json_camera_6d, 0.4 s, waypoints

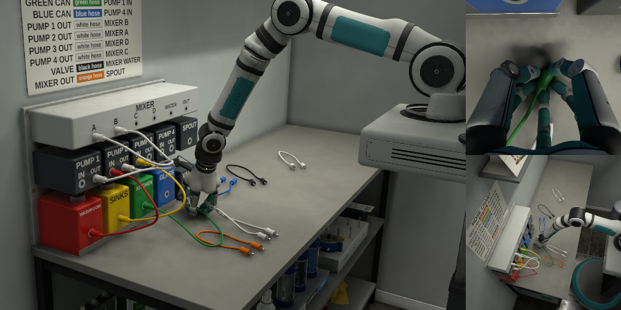R -108 159 1619, -20 82 53, 98 14 16, 25, tips 0 -22 147, 25 -8 147, 13 18 147, -10 15 144, -18 -7 145. Base. Camera 641, 3 -96 -29
{"arm": {"position": [-0.108, 0.159, 1.619], "rotation": [-0.059, -0.549, 0.834, 0.977, 0.138, 0.160], "gripper": 0.025, "thumb": [0.000, -0.022, 0.147], "index": [0.025, -0.008, 0.147], "middle": [0.013, 0.018, 0.147], "ring": [-0.010, 0.015, 0.144], "little": [-0.018, -0.007, 0.145]}, "base": [0.000, 0.000, 0.000]}

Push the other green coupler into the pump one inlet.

{"arm": {"position": [-0.108, 0.166, 1.621], "rotation": [-0.060, -0.549, 0.833, 0.978, 0.133, 0.158], "gripper": 0.017, "thumb": [0.000, -0.019, 0.145], "index": [0.015, -0.005, 0.143], "middle": [0.009, 0.013, 0.143], "ring": [-0.010, 0.013, 0.143], "little": [-0.016, -0.005, 0.143]}, "base": [0.000, 0.000, 0.000]}
